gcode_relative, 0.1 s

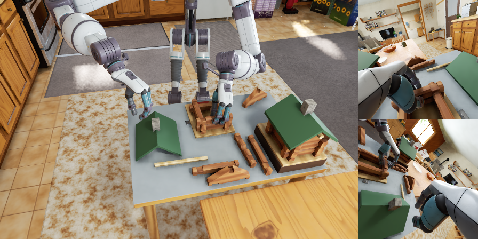R 791 -209 199, 31 -1 -95, 46 87 14, 23, tips 22 37 152, 30 80 153, 6 82 153. L 684 103 80, 16 -26 -95, -96 -26 -9, 24, tips 21 -36 153, 30 -80 154, 5 -81 154. Base. Camera 1473 -38 823, -72 -2 -69, -2 100 0

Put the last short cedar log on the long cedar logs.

T1 G91 G1 X1.3 Y13.2 Z-2.4 A1.5 B0.3 C-3.9 S27.4
T1 M100 (thumb) -0.2 -5.8 0.3
T1 M100 (index) 0.0 4.8 0.7
T1 M100 (middle) 0.0 2.9 0.7
T2 G91 G1 X-0.9 Y4.2 Z11.3 A0.5 B-0.5 C-0.5 S36.7
